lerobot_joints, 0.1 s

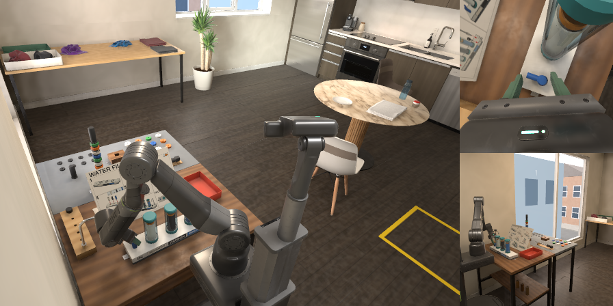R joints -59 53 97 -28 49 143, 390 291 76, 17 -40 -90, -89 -46 4, 58. Torso joints 479. Base. Camera -510 480 1141, 66 -50 -56, -55 -83 8
{"j1.pos": -59.4, "j2.pos": 52.7, "j3.pos": 97.3, "j4.pos": -27.5, "j5.pos": 49.5, "j6.pos": 143.0, "grip.pos": 53, "t1.pos": 479.3, "forward.pos": 0.0, "left.pos": 0.0, "turn_left.pos": 0.0}

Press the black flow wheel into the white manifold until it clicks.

{"j1.pos": -59.5, "j2.pos": 47.5, "j3.pos": 97.1, "j4.pos": -25.6, "j5.pos": 54.3, "j6.pos": 139.7, "grip.pos": 53, "t1.pos": 479.4, "forward.pos": 0.0, "left.pos": 0.0, "turn_left.pos": 0.0}
